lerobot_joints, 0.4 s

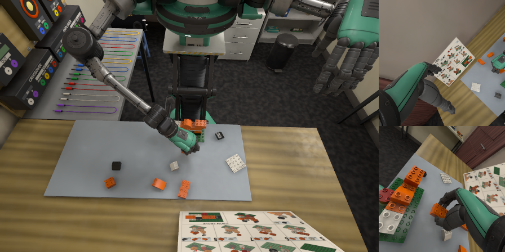R joints 68 36 -92 89 88 -40 -31, 460 -18 68, 2 -1 -100, 23 97 0, 26, tips 15 26 124, 24 67 125, 6 67 125, -10 40 62, -21 39 56. L joints 80 61 -37 109 79 -99 25, 458 262 486, 0 0 -100, -97 25 0, 96, tips 15 12 123, 21 -106 124, 4 -106 125, -13 -107 122, -28 -104 102. Torso joints 346. Base. Camera 773 -18 739, -53 1 -85, -3 100 3
{"right_j1.pos": 68.3, "right_j2.pos": 35.7, "right_j3.pos": -92.4, "right_j4.pos": 89.1, "right_j5.pos": 88.0, "right_j6.pos": -39.8, "right_j7.pos": -30.7, "right_grip.pos": 27, "right_thumb_x.pos": 15.1, "right_thumb_y.pos": 25.7, "right_thumb_z.pos": 124.1, "right_index_x.pos": 23.9, "right_index_y.pos": 66.8, "right_index_z.pos": 125.4, "right_middle_x.pos": 6.2, "right_middle_y.pos": 67.2, "right_middle_z.pos": 125.0, "right_ring_x.pos": -9.5, "right_ring_y.pos": 39.7, "right_ring_z.pos": 61.8, "right_little_x.pos": -20.6, "right_little_y.pos": 38.9, "right_little_z.pos": 55.6, "left_j1.pos": 80.2, "left_j2.pos": 60.7, "left_j3.pos": -37.4, "left_j4.pos": 109.1, "left_j5.pos": 79.4, "left_j6.pos": -99.1, "left_j7.pos": 25.5, "left_grip.pos": 100, "left_thumb_x.pos": 15.1, "left_thumb_y.pos": 12.0, "left_thumb_z.pos": 123.1, "left_index_x.pos": 21.1, "left_index_y.pos": -105.7, "left_index_z.pos": 124.2, "left_middle_x.pos": 4.0, "left_middle_y.pos": -106.2, "left_middle_z.pos": 125.3, "left_ring_x.pos": -12.5, "left_ring_y.pos": -106.9, "left_ring_z.pos": 121.6, "left_little_x.pos": -28.1, "left_little_y.pos": -104.4, "left_little_z.pos": 102.2, "t1.pos": 345.8, "forward.pos": 0.0, "left.pos": 0.0, "turn_left.pos": 0.0}

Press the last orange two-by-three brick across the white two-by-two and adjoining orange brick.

{"right_j1.pos": 70.7, "right_j2.pos": 42.0, "right_j3.pos": -93.5, "right_j4.pos": 103.8, "right_j5.pos": 63.9, "right_j6.pos": -40.2, "right_j7.pos": 7.6, "right_grip.pos": 12, "right_thumb_x.pos": 17.2, "right_thumb_y.pos": 47.7, "right_thumb_z.pos": 117.6, "right_index_x.pos": 21.7, "right_index_y.pos": 54.8, "right_index_z.pos": 122.4, "right_middle_x.pos": 6.0, "right_middle_y.pos": 57.1, "right_middle_z.pos": 120.8, "right_ring_x.pos": -9.5, "right_ring_y.pos": 39.7, "right_ring_z.pos": 58.8, "right_little_x.pos": -20.5, "right_little_y.pos": 38.9, "right_little_z.pos": 53.1, "left_j1.pos": 80.2, "left_j2.pos": 60.7, "left_j3.pos": -37.4, "left_j4.pos": 109.1, "left_j5.pos": 79.4, "left_j6.pos": -99.1, "left_j7.pos": 25.5, "left_grip.pos": 100, "left_thumb_x.pos": 15.1, "left_thumb_y.pos": 12.0, "left_thumb_z.pos": 123.1, "left_index_x.pos": 21.1, "left_index_y.pos": -105.7, "left_index_z.pos": 124.2, "left_middle_x.pos": 4.0, "left_middle_y.pos": -106.2, "left_middle_z.pos": 125.3, "left_ring_x.pos": -12.5, "left_ring_y.pos": -106.9, "left_ring_z.pos": 121.6, "left_little_x.pos": -28.1, "left_little_y.pos": -104.4, "left_little_z.pos": 102.2, "t1.pos": 345.6, "forward.pos": -0.1, "left.pos": 0.1, "turn_left.pos": 0.0}
